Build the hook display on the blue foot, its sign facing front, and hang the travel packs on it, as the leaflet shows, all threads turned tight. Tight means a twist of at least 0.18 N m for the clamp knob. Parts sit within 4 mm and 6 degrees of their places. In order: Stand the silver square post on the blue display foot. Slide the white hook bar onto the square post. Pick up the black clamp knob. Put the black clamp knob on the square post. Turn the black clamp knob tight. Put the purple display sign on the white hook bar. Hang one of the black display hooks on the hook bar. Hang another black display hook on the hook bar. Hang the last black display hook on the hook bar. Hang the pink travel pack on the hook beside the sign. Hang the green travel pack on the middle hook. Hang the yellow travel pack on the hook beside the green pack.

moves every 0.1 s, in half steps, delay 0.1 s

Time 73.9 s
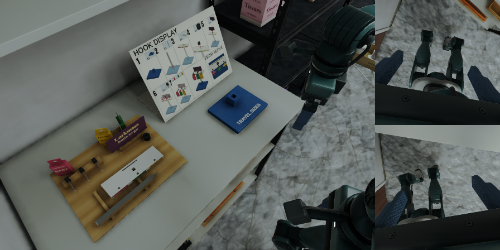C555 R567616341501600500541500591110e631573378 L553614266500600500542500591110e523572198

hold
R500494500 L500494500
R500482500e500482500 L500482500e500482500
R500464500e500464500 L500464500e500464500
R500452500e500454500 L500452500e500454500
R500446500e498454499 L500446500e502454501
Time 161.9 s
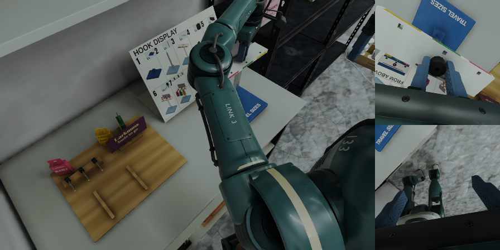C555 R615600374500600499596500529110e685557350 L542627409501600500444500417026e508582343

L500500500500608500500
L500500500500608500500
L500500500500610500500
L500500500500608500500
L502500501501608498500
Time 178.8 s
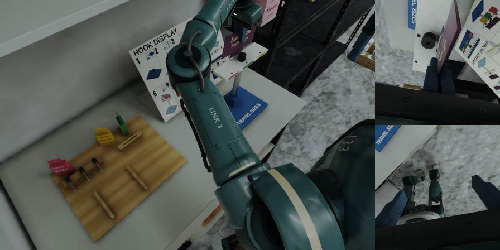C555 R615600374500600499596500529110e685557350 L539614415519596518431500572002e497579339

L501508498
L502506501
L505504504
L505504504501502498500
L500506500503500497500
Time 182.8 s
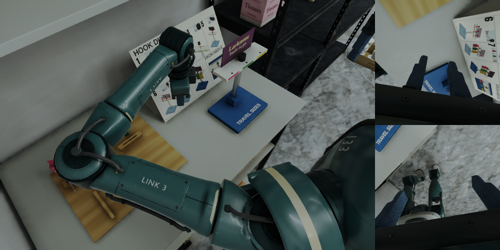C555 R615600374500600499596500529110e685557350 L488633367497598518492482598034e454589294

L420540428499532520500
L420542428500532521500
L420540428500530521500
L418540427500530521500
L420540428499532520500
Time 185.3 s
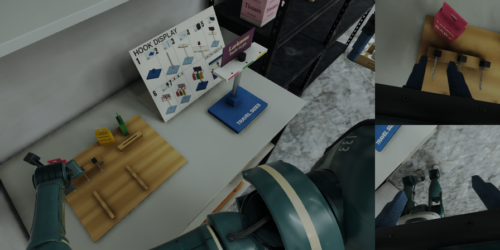C555 R615600374500600499596500529110e685557350 L400673321466588534571500570034e455597242

L484530513501500498500
L481536516
L485532514
L492520509
hold
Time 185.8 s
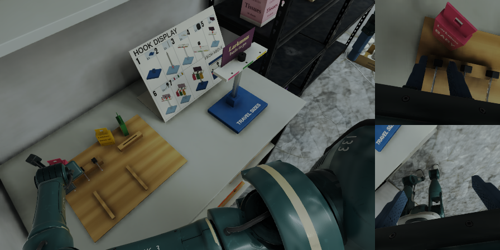C555 R615600374500600499596500529110e685557350 L396680324467588535571499570034e453598249

L500500500
hold
L500500500500500500466
hold
hold
hold
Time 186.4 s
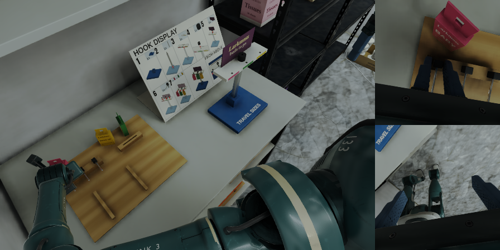C555 R615600374500600499596500529110e685557350 L396680324467588535571499570016e453598250

hold
hold
L500496500
L500478500
L502458501
L512444505
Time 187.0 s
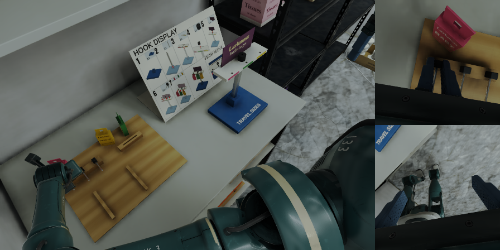C555 R615600374500600499596500529110e685557350 L396677324467588535571499570013e453598249

L524438512
L547446525
L572454536
L588460545
L594460547
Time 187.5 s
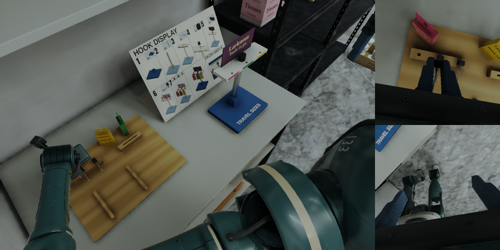C555 R615600374500600499596500529110e685557350 L408664330467588535571499570013e455597244

L596462548
L596462548
L596462548
L596462548
L593462548
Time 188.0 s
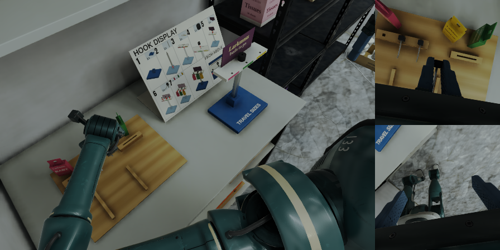C555 R615600374500600499596500529110e685557350 L433653342466588535571499570013e453597247

L594462547
Re499500502 L594462547e490492563
L596462548
L594458550
L594464547
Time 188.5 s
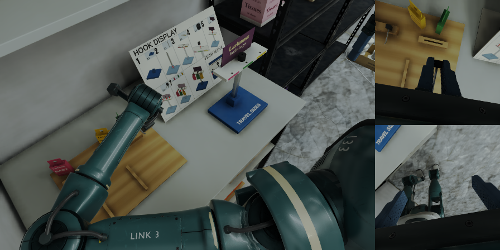C555 R615599374500600499596500529110e685557350 L457643355467588535571499570013e451595263

L594462547
L594462547
L596460548e519472598
L596460548
L594460547
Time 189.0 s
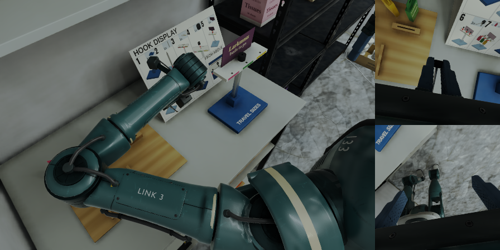C555 R615600374500600499596500529110e685557350 L482633367467588535571499570013e452591287

L594462547
L594462547
L596462548
L596462548
L594460547
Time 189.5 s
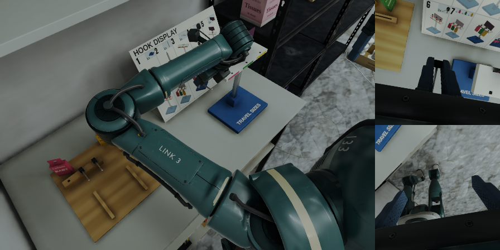C555 R615600374500600499596500529110e685557350 L507623379467588534571499570013e464584312

L593460546
L588464545e577458558
L575480538e568454540
L557498528e552472529
L534520516
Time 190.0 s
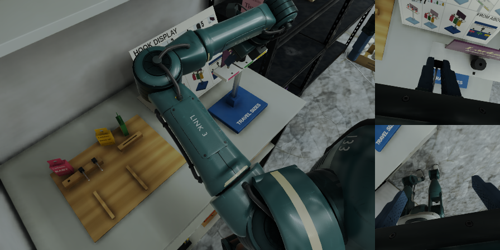C555 R615600374500600499596500529110e685557350 L529615390467588534571500570013e483574329

L516532509
L505526504
hold
hold
hold
L500500500
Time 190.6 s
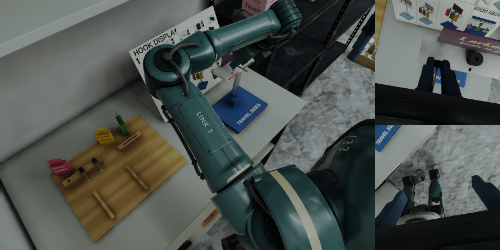C555 R615600374500600499596500529110e685557350 L532620392467588534571499570013e487576332

L501504498
L501508498
L501510498499502502500
L500508500
L499508502
L495508503
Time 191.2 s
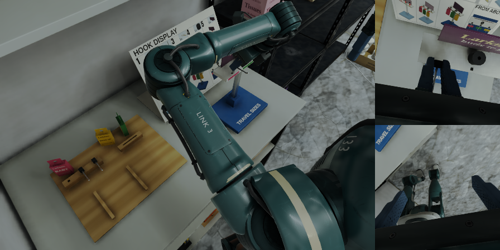C555 R615600374500600499596500529110e685557350 L533622392467588534572500569013e487576333

L493508505
L495508503
L499510502
L503510497
L503510497
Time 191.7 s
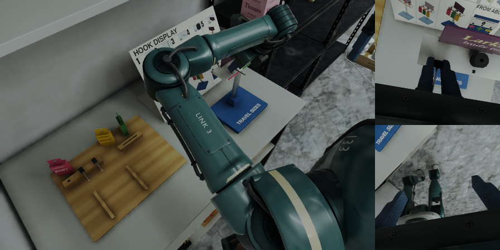C555 R615600374500600499596500529110e685557350 L531624393467588534572500569013e487577333

L501510498
L501512498
L501512498
L500510500
L500508500
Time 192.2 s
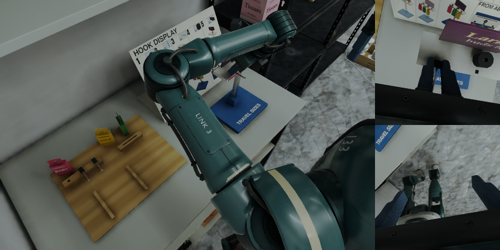C555 R615600374500600499596500529110e685557350 L532627392467588534572500569013e487579333

hold
hold
L500504503498500499500
hold
hold
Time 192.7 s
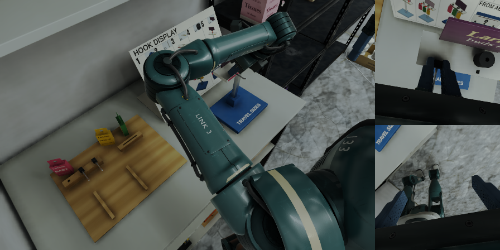C555 R615600374500600499596500529110e685557350 L532627392467588534572500570013e487579333

hold
L500500500500500500500
hold
hold
hold
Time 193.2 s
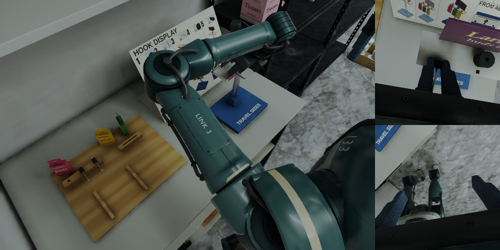C555 R615600374500600499596500529110e685557350 L532627392467588534572500570013e487579333

L500500500500500500521
hold
hold
hold
hold
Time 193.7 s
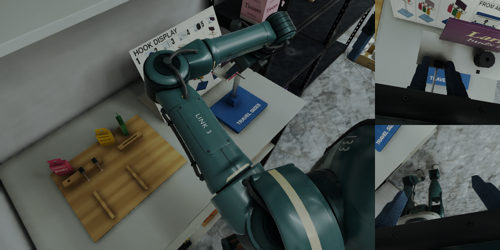C555 R615600374500600499596500529110e685557350 L532627392467588534572500570031e487579333

hold
L500498500
L508484494
L512468486
L504462480498500499500
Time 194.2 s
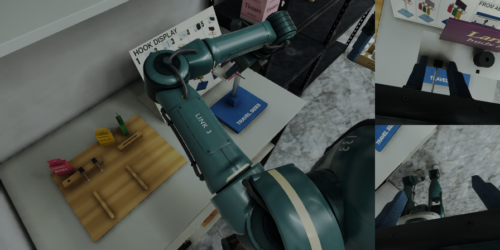C555 R615600374500600499596500529110e685557350 L532626392467588534572500570034e487578333

L483470477
L453484472497500497500
L425496467497500497500
L406504462495500496500
L399508458495498496500
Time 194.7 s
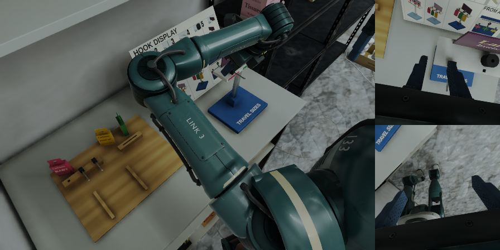C555 R615600374500600499596500529110e685557350 L525620385469589533572500569034e479576326

L398514457495498496500
L399518458495500496500
L396522458495500496500
L396526458495500496500
L399530458495500496500
